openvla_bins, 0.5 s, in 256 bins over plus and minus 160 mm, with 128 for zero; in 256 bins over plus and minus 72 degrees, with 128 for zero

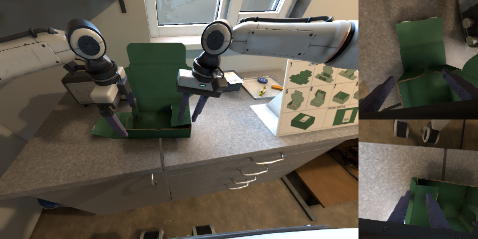R 30 -8 459, -21 66 72, -98 -10 -19, 40. L -188 -7 462, 1 61 80, 0 -80 61, 127. Base. Head -5 47. Camera 410, 0 -68 -73

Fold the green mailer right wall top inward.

128 128 128 128 128 128 79 134 129 132 130 120 119 237 128 128 128 128 128
